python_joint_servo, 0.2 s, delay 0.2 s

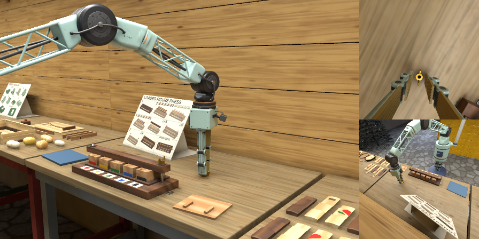R joints 13 65 53 0 61 56, 1047 -233 880, 0 0 -100, -94 -35 0, 35. Torso joints 146. Base. Camera -4 -1063 1306, 73 66 -17, 67 -74 -1
arm.servo_j([0.226, 1.140, 0.932, 0.002, 1.071, 0.982])
arm.gripper.move(0.035)
torso.move(0.146)
base.move(0.000, 0.000, 0.000)

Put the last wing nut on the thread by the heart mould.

arm.servo_j([0.225, 1.148, 0.942, 0.002, 1.050, 0.982])
